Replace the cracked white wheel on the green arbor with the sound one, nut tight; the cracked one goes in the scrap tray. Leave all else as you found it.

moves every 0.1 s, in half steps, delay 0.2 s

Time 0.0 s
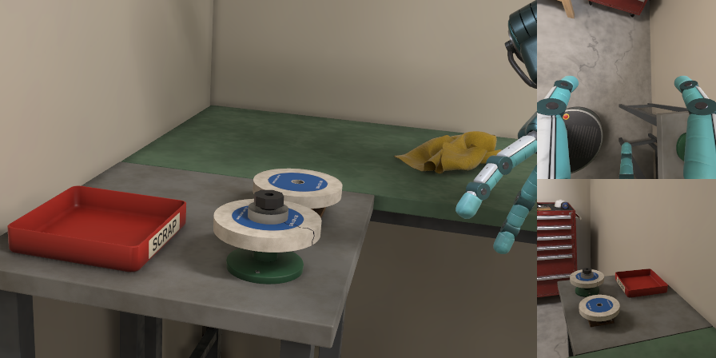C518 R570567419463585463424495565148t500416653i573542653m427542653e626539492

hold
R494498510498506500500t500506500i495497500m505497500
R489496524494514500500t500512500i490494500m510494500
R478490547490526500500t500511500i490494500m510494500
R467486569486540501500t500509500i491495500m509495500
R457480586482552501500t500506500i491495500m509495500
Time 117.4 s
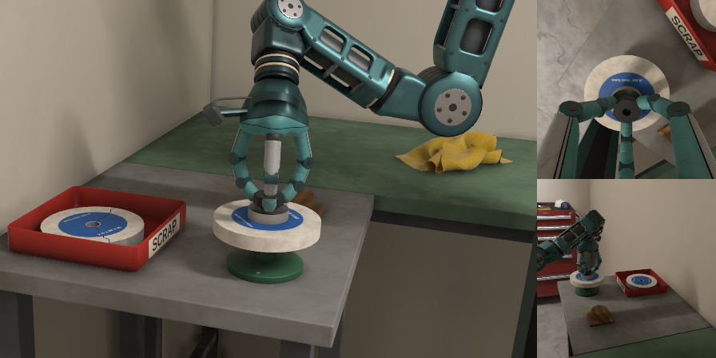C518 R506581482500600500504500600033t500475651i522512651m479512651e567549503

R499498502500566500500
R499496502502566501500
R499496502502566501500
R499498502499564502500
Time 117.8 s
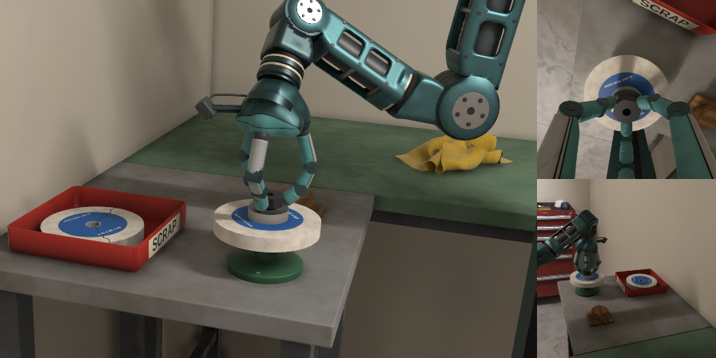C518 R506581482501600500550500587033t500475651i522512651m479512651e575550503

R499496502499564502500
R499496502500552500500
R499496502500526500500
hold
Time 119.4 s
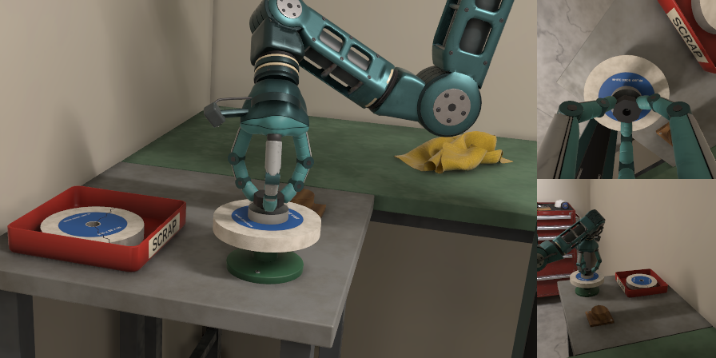C518 R506581482500600500499500600033t500475651i522512651m479512651e566549503

R499496502500502500500t500501500i499500500m501500500
R499498502500502500500t500499500i501500500m499500500
R499498502499504502500t500499500i501501500m499501500
R500498500500512500500t500499499i501501499m499501499
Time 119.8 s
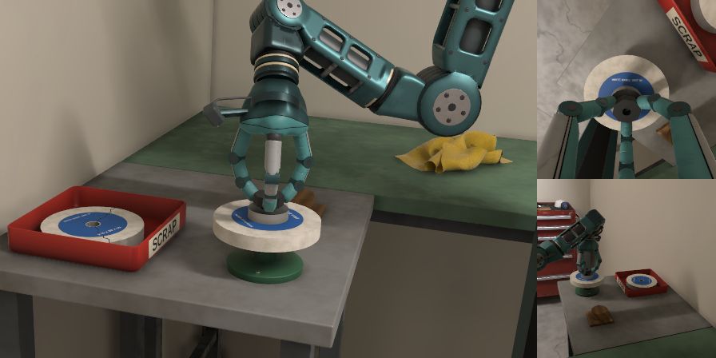C518 R506581482500600500500500600036t500473652i523513652m478513652e566549503

R500500500498524499500t500499499i502501499m498501499
R500500500498548499500t500498499i502501500m498501500
R502500501500572500500
R503500499502584501500t500499500i502501500m498501500
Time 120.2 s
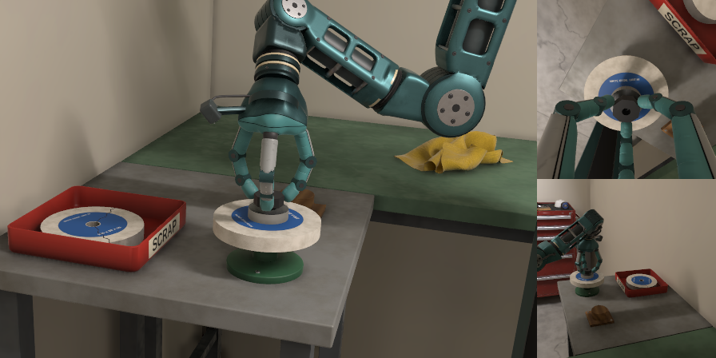C518 R505581482500600500520500598041t500470651i525514651m475514651e569549503

R503500499500586500500t500499502i500500501m500500501
R501500498500586500500t500505502i495497501m505497501
R500500500500580500500t500509501i492495501m508495501
R498500499499550502500t500502499i497498499m503498499
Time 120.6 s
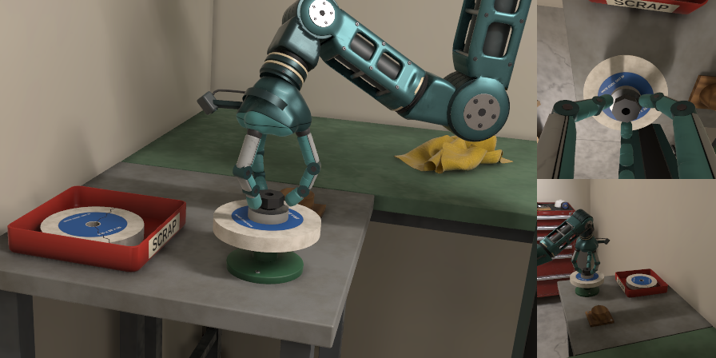C518 R506581482501600500568500573044t500469652i526515652m474515652e576550503

R500500500499520502500t500510495i487492493m514492493
Rt500520490i475486485m526485484
Rt500526487i468482479m533481478
hold
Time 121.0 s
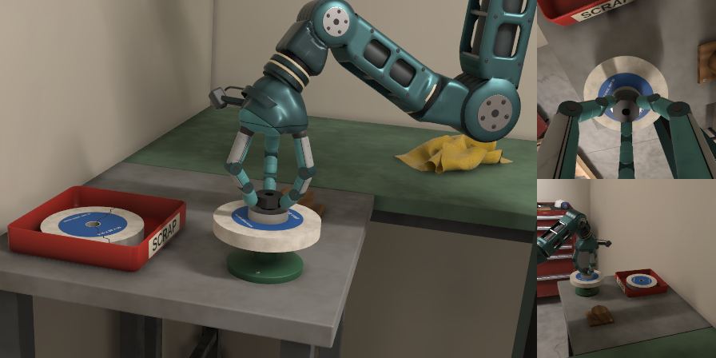C518 R506581482500600500587500549035t500474652i522513652m478513652e580550503

Ri470483480
hold
R501496498
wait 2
R503496499500460500500
R503496499500420500500
R503498499500402500500
R503498499500400500500
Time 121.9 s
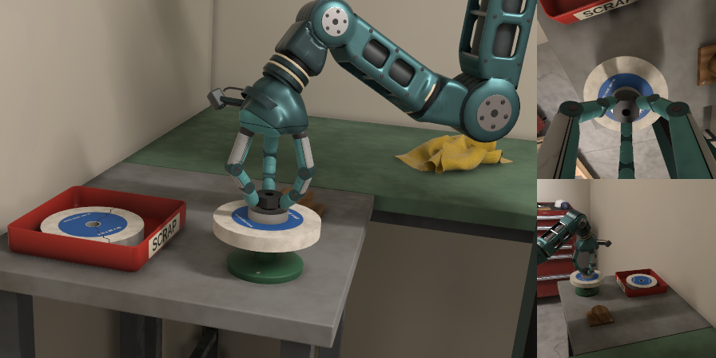C518 R505581482500600500582500558033t500475651i521512651m478513652e579550503

R503496499500400500500
R503496499500408500500
R503498499500442500500
hold
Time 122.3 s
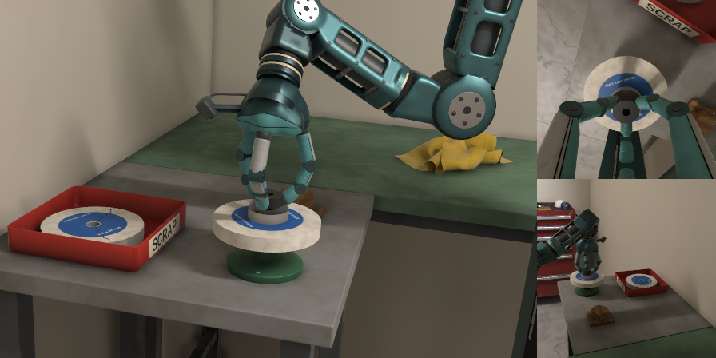C518 R505581482500600500515500599033t500475651i521512651m478513652e568549503

hold
Ri469484480
R502500501500500500500i469484480
Rt500523489i469484480
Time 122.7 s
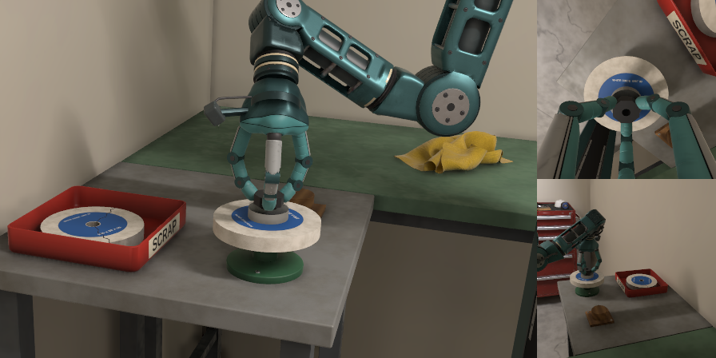C518 R505581482499600500497500600033t500475651i521512651m478513652e566549503

Ri469484480
Ri469484480
R500500500500500500500i469484480
Ri469484480
Ri469484480m533482478
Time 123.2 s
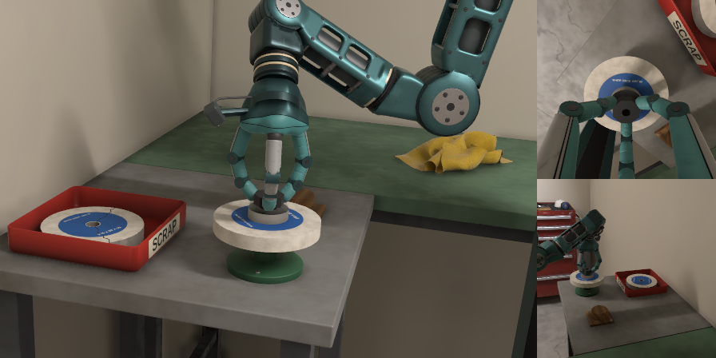C518 R505581482500600500497500600033t500475651i521512651m478513652e566548503

Ri469485480m533482478
Rt500522489i470485481m531483479
R502498501500502500500t500511496i485492493m516491492
R502498501500506500500t500499500i500500501m500500501
R502498501500506500500i501500500m499500500
R503498499500506500500t500499500i501501500m499501500
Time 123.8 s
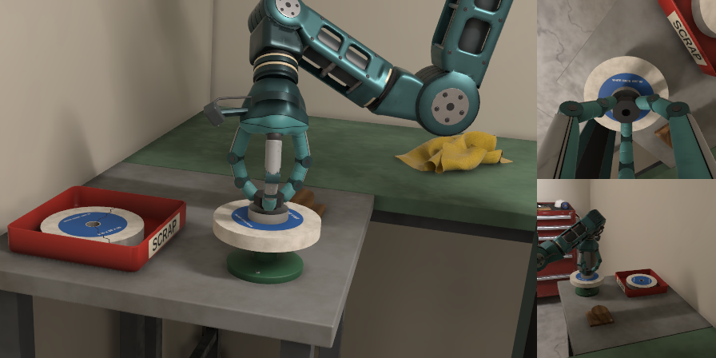C518 R505581482500600500497500600033t500475651i521512651m478513652e566548503

R503500499500510500500t500499499i501501499m499501499
R502500501500518500500t500497500i502501500m498501500
R502500501500538500500t500496500i502501499m497502500
R502500501500564500500t500498500m498501500
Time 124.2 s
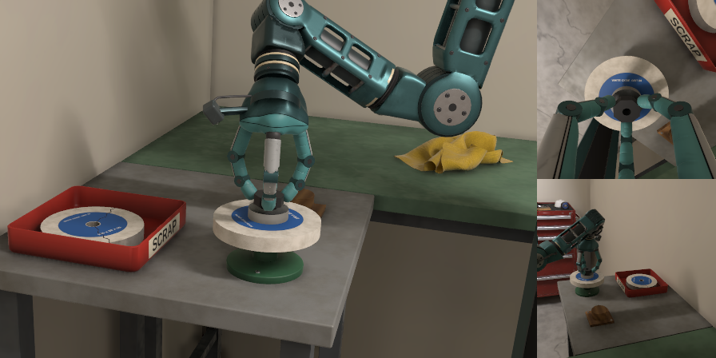C518 R506580482500600500503500600039t500473651i524514652m476514652e567549503

R500498500500580500500
R500498500500586500500t500498501i502501501m499500500
R500500500500586500500t500503501i497498501m504497500
R500500500500586500500t500509501i492495501m508495500
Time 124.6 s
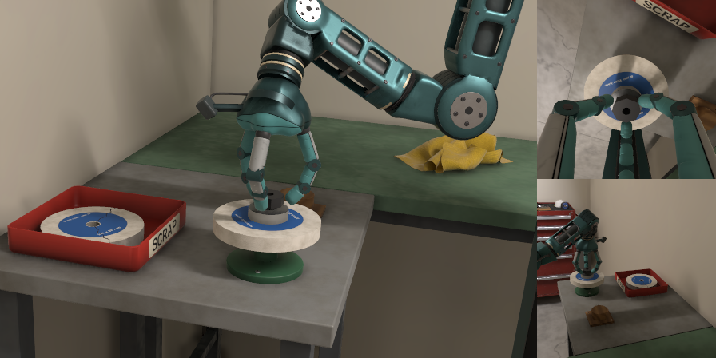C518 R506580482500600500543500590044t500470651i526515651m474515652e573550503

R500500500499564502500t500503500i499499500m501500500
R501500498499530502500t500506497i491495496m509495496
Rt500516492i478487488m522487488
Rt500526487i468481479m532482479
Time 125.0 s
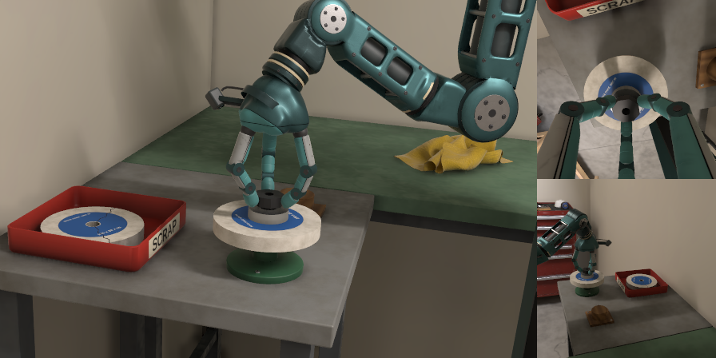C518 R506580482500600500585500552037t500473653i523514653m477513653e580550503

R498498499
R498498499500486500500m530483481
R498498499500464500500
R498498499500448500500
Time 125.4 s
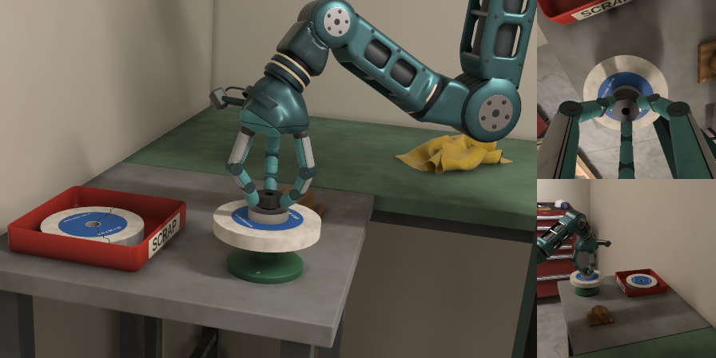C518 R506581482500600500587500549033t500474651i522512651m479512651e580550503

R498498499500442500500
R498498499500456500500
hold
hold
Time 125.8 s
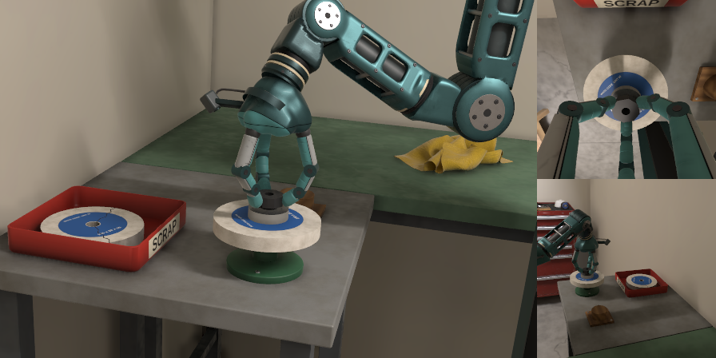C518 R506581482500600500567500575033t500474651i522512651m479512651e577550503

Rt500523488i471483481m528484482
Rt500512495i485491493m514492493
Rt500499500i499500500m500500501
Ri501500500m499500500
Rt500498500i501501500m499500500
Ri501501499m499501499
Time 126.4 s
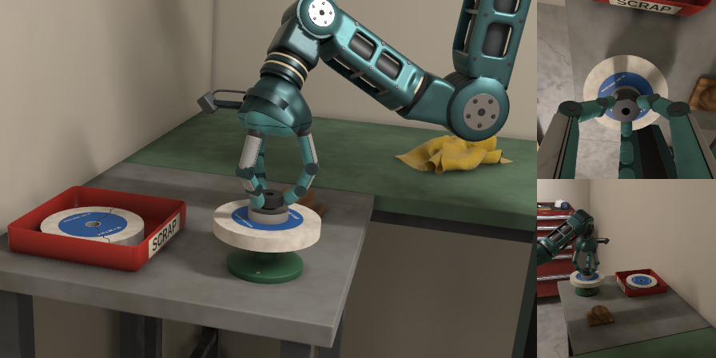C518 R506580482500600500560500580035t500473651i522513652m478513651e576550503

Rt500497500i502501500m498501500
Rt500491501i509505500m491505500
Rt500486501i514508501m485509501
Ri511507501m488507501
hold
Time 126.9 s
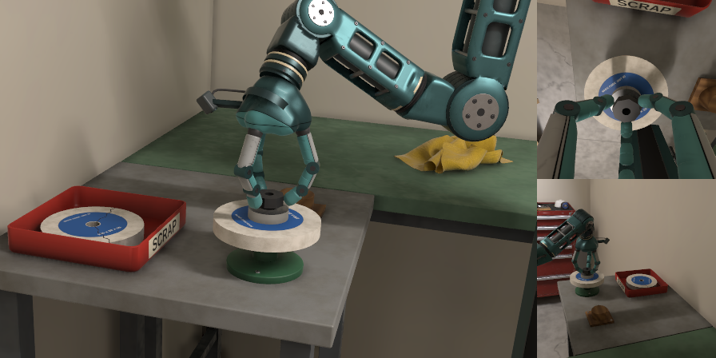C518 R505580482500600500560500580044t500469652i526515652m474515652e576550503

Ri502501500m498501500
Rt500499500
R500502500500496500500
R500502500500492500500
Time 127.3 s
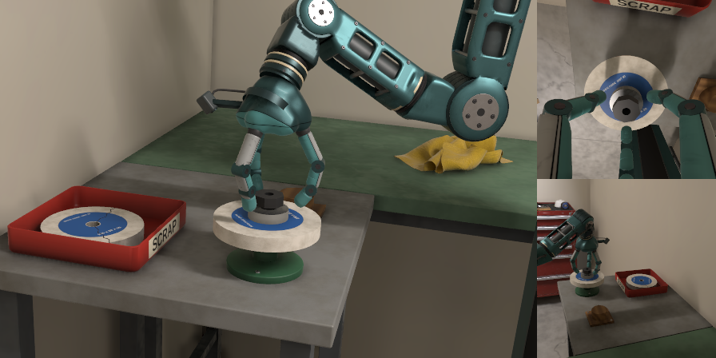C518 R506580482500600500560500580069t500457652i537521653m463522653e576550503

R500506500500492500500
R500514500m501500500
R502520501t500501500
R502520501
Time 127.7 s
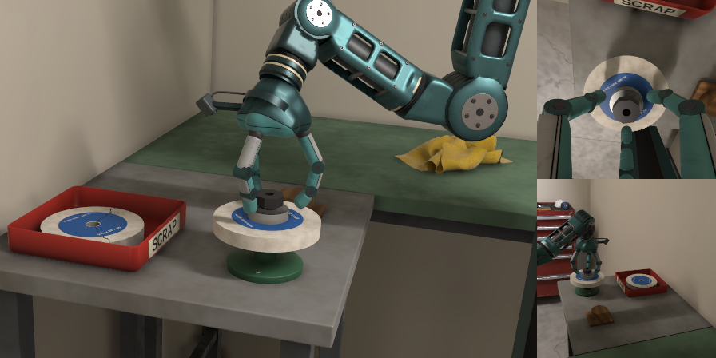C518 R506581482500600500556500583069t500457652i537521653m463522653e576550503

R500514500
hold
hold
hold
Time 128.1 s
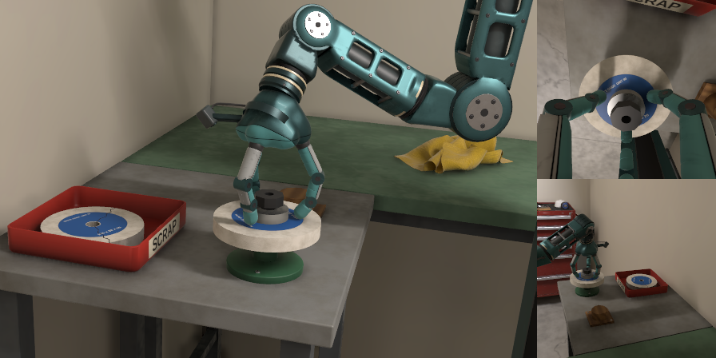C518 R506585482500600500556500583069t500458652i537521653m463521653e577550503

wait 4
Rt500503500i497498500m503498500
R500502500t500508500i493496500m507496500
Rt500508500i492496500m507496500
Rt500507498i490494497m510494497
Rt500501500i498499500m501499500
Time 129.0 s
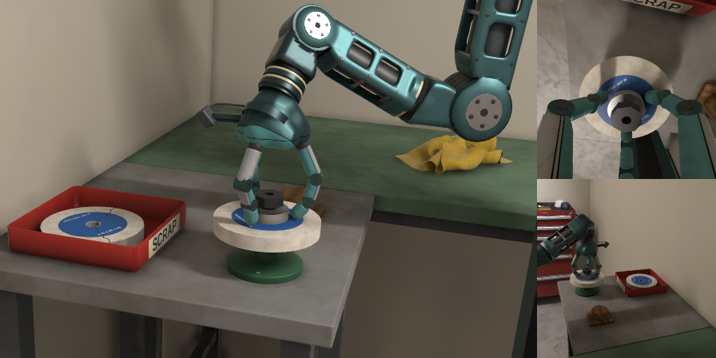C518 R506585482500600500556500583059t500463652i533519653m467519653e577550503

Rt500502500i498499500m502499500
Rt500513497i485491495m515491495
Rt500524491i472483486m528484486
Rt500528488i466480481m533481481
Rt500526489i469482483m530483484
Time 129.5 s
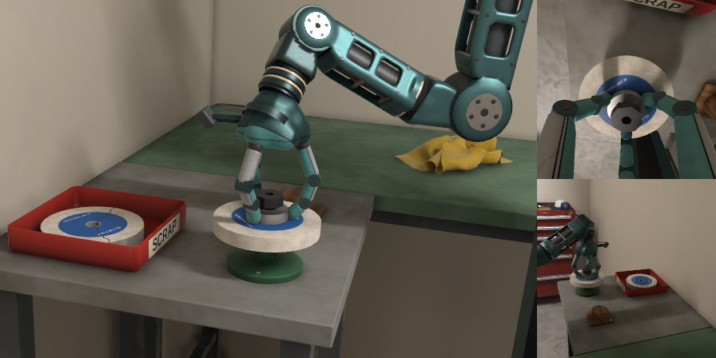C518 R506585482500600500556500583049t500467652i529516652m472516652e577550503

Rt500524490i471483484m528484485
Rt500523491i472484486m527484487
Rt500522491i473484486m526485487
Ri473484486
Rt500521492i474484487m525485488
hold
Ri474485487m525485488
R500496500m525485488
R500494500
hold
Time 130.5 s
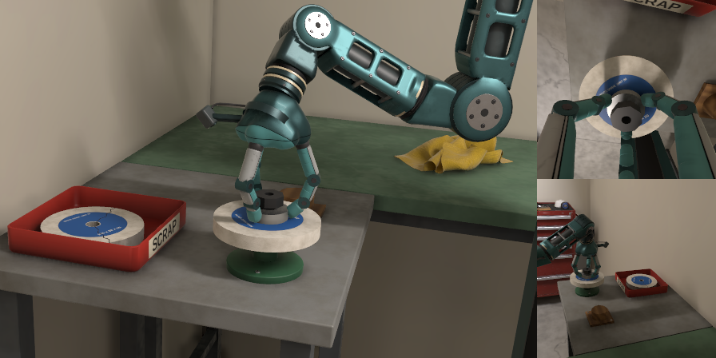C518 R506585482500600499556500583047t500468652i528516652m473516651e577550503

R497498501t500516494i481488491m519489492
R499500502t500505499i493496498m507496498
R500502500t500499500i501500500m499500500
Rt500499500
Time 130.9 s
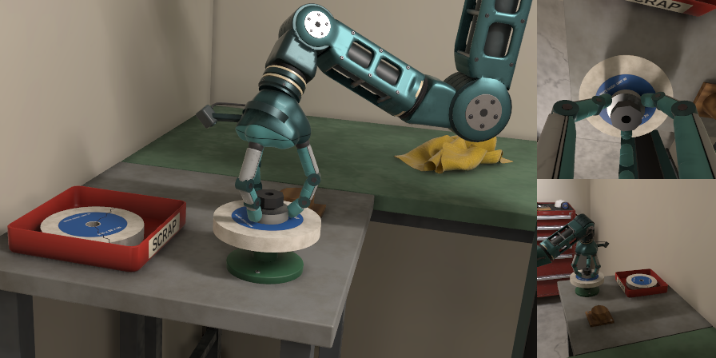C518 R506585482500600500556500583047t500468652i528516652m473516652e577550503

Rt500498500i501501500m499501500
Rt500498500i501501500m499501500
Rt500494500i505503500m495503500
Rt500493500i507504500m493504500
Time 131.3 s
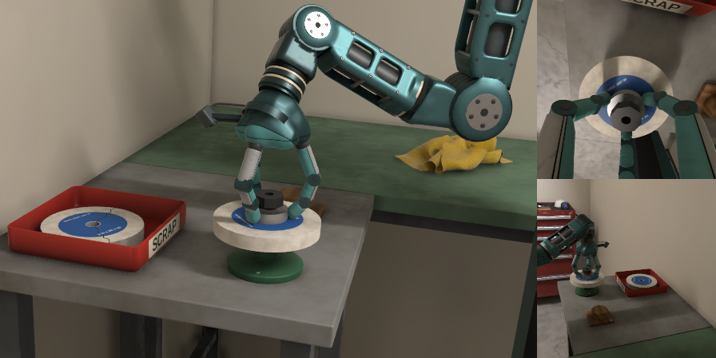C518 R506585482500600500556500583053t500465652i530517652m470517652e577550503

Ri505503500
hold
Rt500501500i498499500m501499500
Rt500504500i496498500m504498500
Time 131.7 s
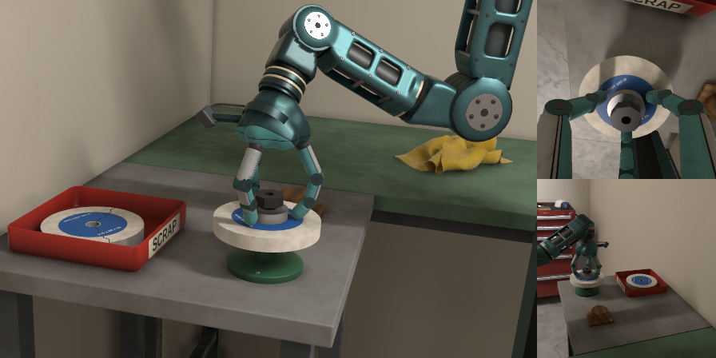C518 R506585482500600500556500583067t500458652i536521652m464521652e577550503

hold
Rt500504500i496498500m504498500
Rt500504500i496498500m504498500
Rt500505499i493496498m506497499
Rt500501500i499500500m500500501
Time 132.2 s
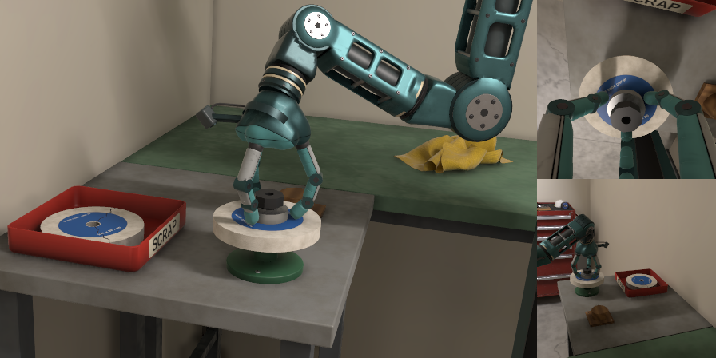C518 R506585482500600500556500583059t500462652i532519652m467519652e577550503

Rt500502499i496498499m503498499
Rt500506499i492495498m508496498
Rt500510498i487492496m513493496
Rt500511497i486492495m513493495
Rt500519493i477486489m522487490
Rt500525490i469482483m529483484
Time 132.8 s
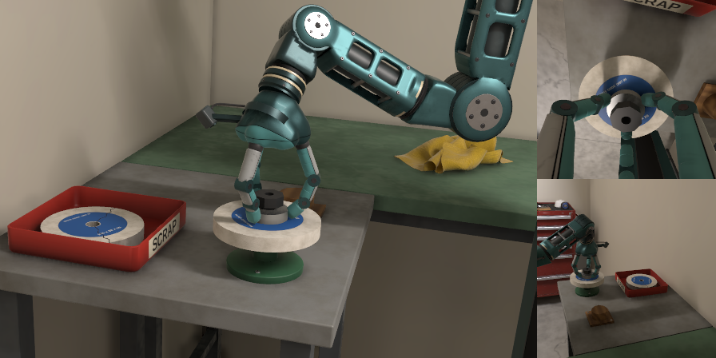C518 R506585482500600500556500583049t500466652i528516652m472516652e577550503

hold
hold
Ri471483484m527484485
Rt500523491i472483485m527484486
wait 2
R500498500t500522491i473484485m526485486
R500494500
R500496500
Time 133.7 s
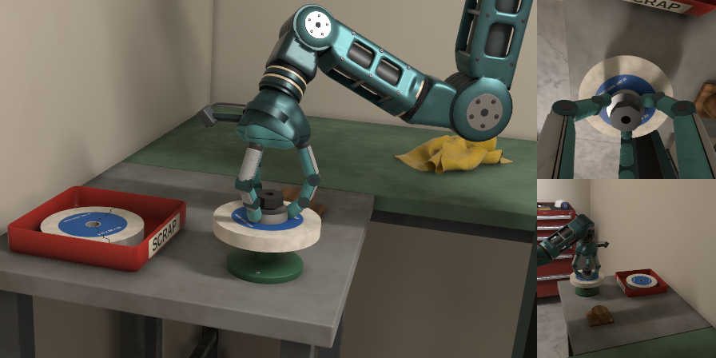C518 R506585482500600500556500583047t500467651i527516652m473515651e577550503

R500498500t500517494i479487490m520488491
R500500500t500506499i493495498m507496498
R500502500t500499500i501500500m499500500
Rt500499500
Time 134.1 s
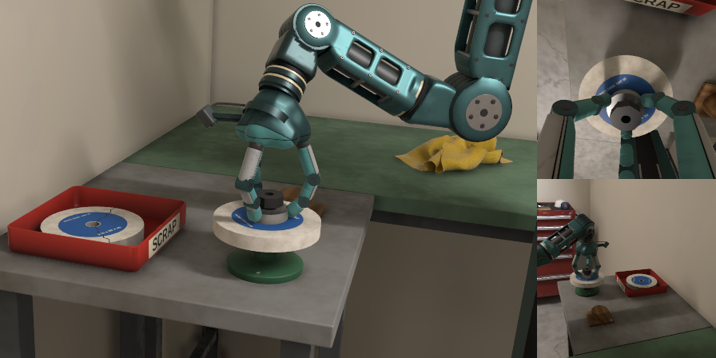C518 R506585482500600500556500583047t500467652i527516652m473515651e577550503

R500502500t500498500i501501500m499501500
Rt500498500i501501500m499501500
Rt500494500i505503500m494503500
Rt500492500i508504500m492505500
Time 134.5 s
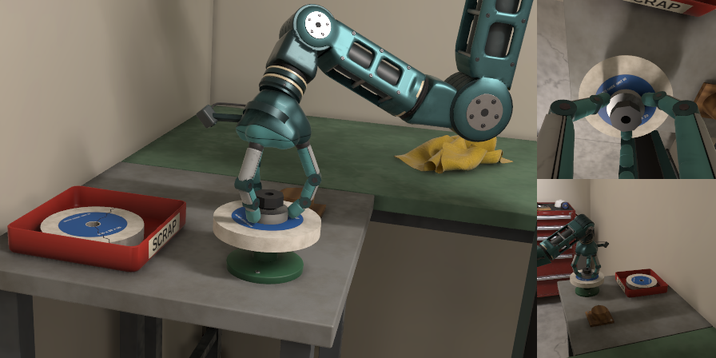C518 R506585482500600500556500583053t500464652i530517652m471517652e577550503

Rt500495500i506503500m494504500
hold
Rt500504500i496498500m503498500
Ri496498500
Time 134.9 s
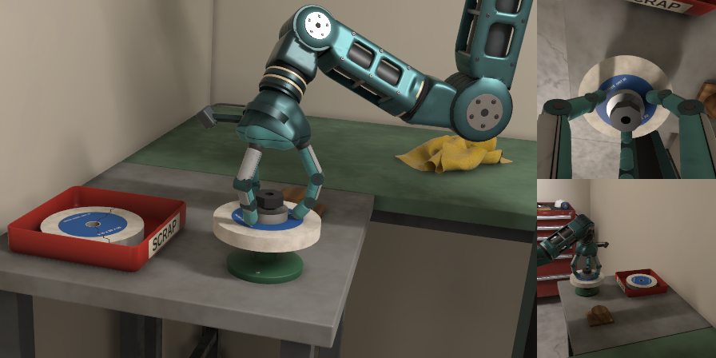C518 R506585482500600500556500583067t500458652i536521652m464521652e577550503

Rt500504500i496498500
Rt500504500i496498500m503498500
Rt500504500m503498500
Rt500502500i497498500
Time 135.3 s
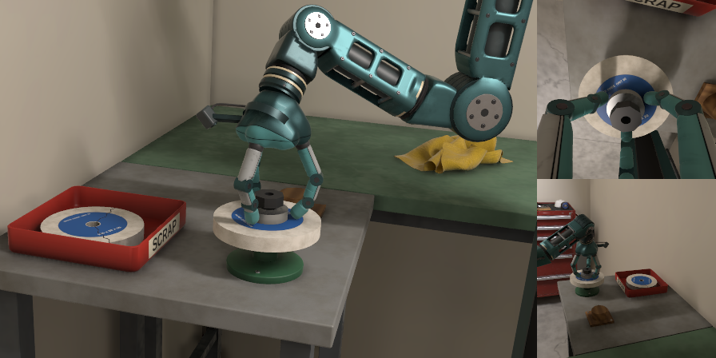C518 R506585482500600500556500583059t500462652i532519652m467519652e577550503

Rt500509498i487493496m512493497
Rt500514496i482489493m518490494
Rt500521492i474485487m525486488
Rt500526489i469482483m529483484
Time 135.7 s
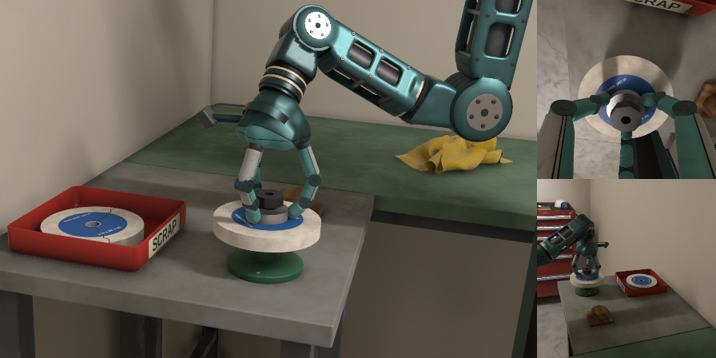C518 R506585482500600500556500583050t500465652i528516652m472516651e577550503

Ri469482482
Rm529483484
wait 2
R500498500
R500494500
hold
R499498502t500519493i477486488m522487489
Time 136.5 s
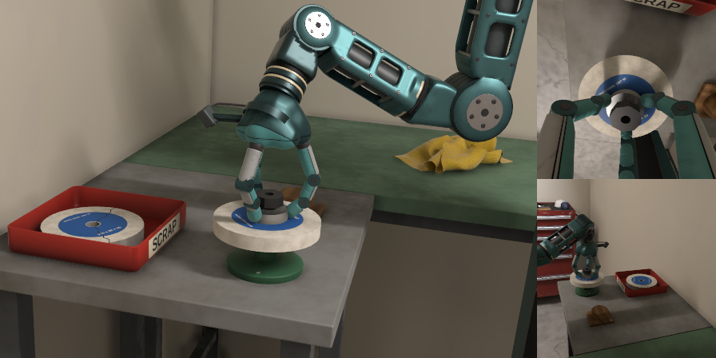C518 R506585483500600500556500583046t500467651i527515651m474515651e577550503

R499500502t500507498i492495497m508495497
R500502500t500499500i501500500m499500500
Rt500499500
Rt500498500i501501500m499501500
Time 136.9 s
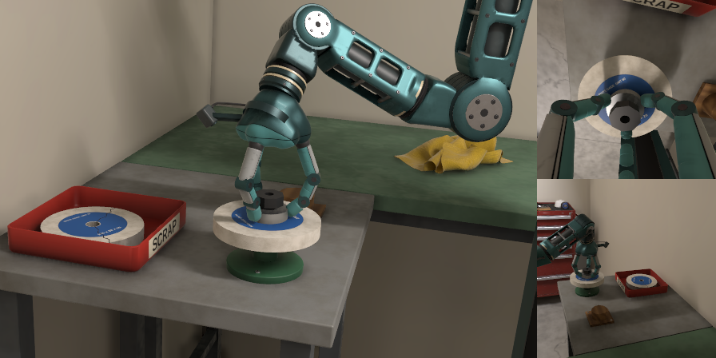C518 R506585483500600500556500583048t500466651i528516651m473516651e577550503

R500502500t500498500i501501500m499501500
Rt500494500i506503500m494504500
Rt500493500i508504500m492505500
Rt500495501i506503501m493504501
